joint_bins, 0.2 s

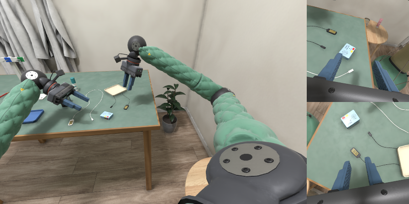R joints 52 63 -30 114 -85 102 -51, 684 -393 128, 8 32 -94, 99 8 11, 31. L joints 61 8 -47 83 -69 101 -57, 725 -170 102, -62 -57 -53, -71 70 7, 66. Torso joints 479. Camera 128 -65 457, 61 -56 -56, -68 -73 0

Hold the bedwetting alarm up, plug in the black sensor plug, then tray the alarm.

144 124 105 125 122 130 116 71 137 122 108 113 140 131 99 153 127
